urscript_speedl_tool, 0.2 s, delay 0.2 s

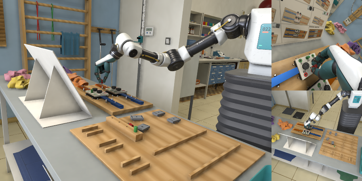R -158 204 1001, 0 100 -1, -97 0 23, 3, tips 15 37 124, 24 55 126, 6 55 125, -10 43 56, -22 42 51. Base. Camera 315, 2 24 97, 100 -7 0

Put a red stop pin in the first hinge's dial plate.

speedl(in_tool([-0.062, 0.080, 0.004, -0.04, 0.00, 0.68]), a=5)
rq_move(255)
set_thumb([0.000, 0.000, 0.000])
set_index([0.000, 0.000, 0.000])
set_middle([0.000, 0.000, 0.000])
set_ring([0.000, 0.000, 0.000])
set_little([0.000, 0.000, 0.000])
set_base([0.000, 0.000, 0.00])
